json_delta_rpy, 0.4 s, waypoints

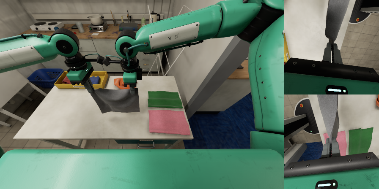R 428 46 1169, -9 0 -100, 100 0 -9, 3. L 436 251 1169, -11 0 -99, -99 0 11, 4. Base. Head 0 52. Camera 131 2 1516, 62 0 -79, 0 -100 0

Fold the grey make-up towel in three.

{"right": {"position": {"x": -1.8, "y": -0.4, "z": -12.0}, "rotation": {"roll": -0.1, "pitch": 6.8, "yaw": 0.0}, "grip": 0.00}, "left": {"position": {"x": -5.8, "y": 6.1, "z": -10.7}, "rotation": {"roll": -0.2, "pitch": 6.7, "yaw": -0.1}, "grip": 0.00}, "base": {"forward": 0.0, "left": -0.2, "turn_left": 0.0}, "head": {"pan": 0.1, "tilt": 0.0}}
